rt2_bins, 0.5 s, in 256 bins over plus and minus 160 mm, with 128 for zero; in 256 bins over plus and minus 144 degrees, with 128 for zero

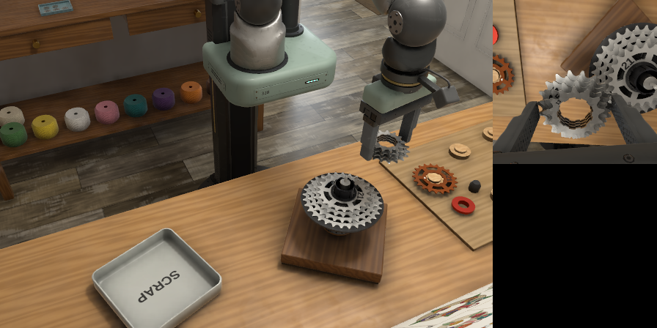R 623 -33 181, 0 0 -100, 14 -99 0, 77. Base. Camera 1123 -512 711, -68 30 -66, 41 91 0

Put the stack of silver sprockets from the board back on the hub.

0 144 63 127 128 128 126 100 128 128 128
